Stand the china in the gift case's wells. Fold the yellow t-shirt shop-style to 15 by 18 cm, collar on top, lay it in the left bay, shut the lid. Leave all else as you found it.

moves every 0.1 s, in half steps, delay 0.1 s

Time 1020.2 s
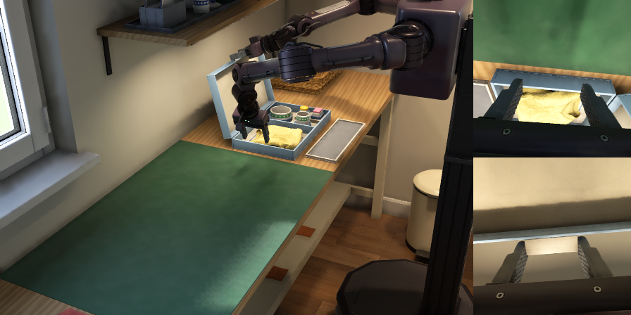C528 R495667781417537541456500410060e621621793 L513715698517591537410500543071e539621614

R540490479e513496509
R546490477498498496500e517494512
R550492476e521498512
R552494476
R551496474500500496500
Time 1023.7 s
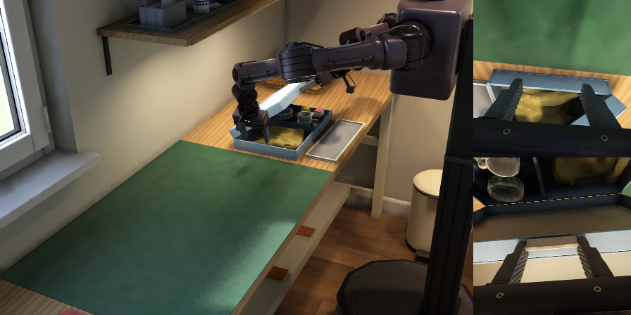C528 R559691750427559536456500410060e646648797 L513715698517591537410500543071e539621614

R529542487497500492500
R527544487495500491500
R525542489495500491500
R523544489495500491500
R519540492497500490500
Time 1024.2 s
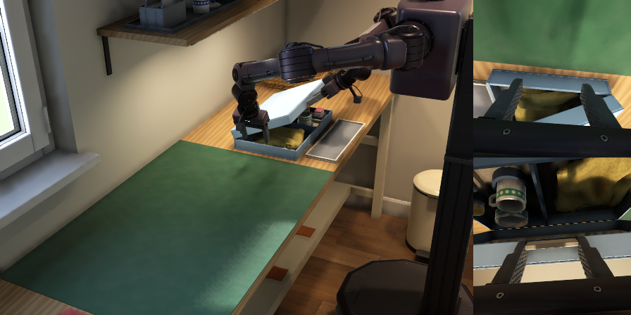C528 R565703747432565533456500410060e643643799 L513715698517591537410500543071e539621614

R517540492495500491500
R515542492495500491500
R513538494497500490500
R512536497497502492500
R510534497497500492500
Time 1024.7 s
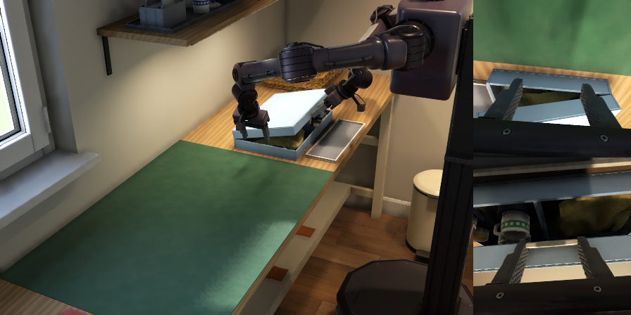C528 R569713745437571531456500410060e639641798 L513715698517591537410500543071e539621614

R508530497497502492500
R506530499497502494500
R504526500497502494500
R504522500
R504520500498500496500
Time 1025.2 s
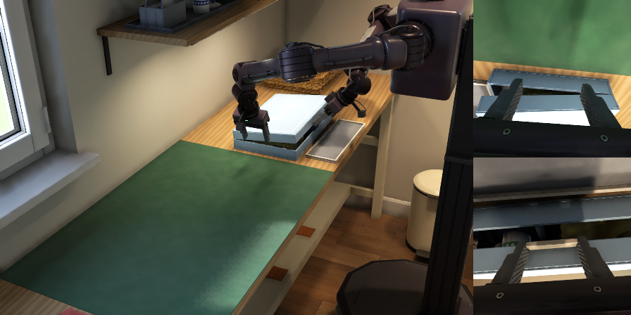C528 R571721744441575529456500410060e637640797 L513715698517591537410500543071e539621614

R504512502e488492497
R502508502e490494497
R502504502
hold
hold
R502500502
